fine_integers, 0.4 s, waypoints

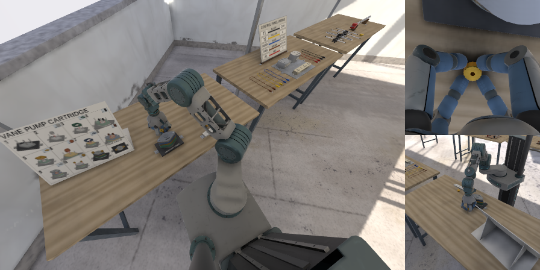R 578 160 20, 0 0 -100, 40 91 0, 27, tips 0 -24 155, 21 0 154, 0 22 154, -22 0 154. Base. Camera 5 134 718, 51 -23 -83, -41 -91 0
57780,16030,1994,6502,30734,1,2704,0,-2370,15513,2123,0,15420,0,2234,15414,-2187,0,15421,0,0,0

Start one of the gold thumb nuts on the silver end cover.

57773,16050,2010,6501,30726,9,3894,0,-2742,15719,2689,0,15779,0,2683,15760,-2746,0,15742,2,1,-1
